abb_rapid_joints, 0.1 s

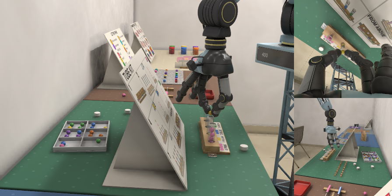R joints -30 30 -8 121 8 29 91, 560 212 107, -1 -1 -100, 26 -97 0, 8, tips 0 -17 176, 30 115 164, 0 15 178, -30 115 164. Torso joints 499. Base. Camera 1054 1055 402, -31 -91 -27, -95 32 1
MoveAbsJ [-29.7,30.3,-7.9,121.5,7.9,29.1,90.8], vmax, fine, tool0;
g_MoveTo 8.2;
Set_thumb [0.0,-16.8,175.7];
Set_index [30.3,115.2,164.5];
Set_middle [0.0,14.7,177.8];
Set_ring [-30.3,115.1,164.0];
Set_torso [498.8];
Set_base [0.0,0.0,0.0];

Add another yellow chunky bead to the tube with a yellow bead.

MoveAbsJ [-29.6,30.8,-7.8,121.5,8.0,28.7,90.7], vmax, fine, tool0;
g_MoveTo 4.4;
Set_thumb [0.0,-15.3,175.8];
Set_index [30.3,115.6,164.0];
Set_middle [0.0,12.7,177.8];
Set_ring [-30.3,116.0,164.1];
Set_base [0.2,0.0,0.0];
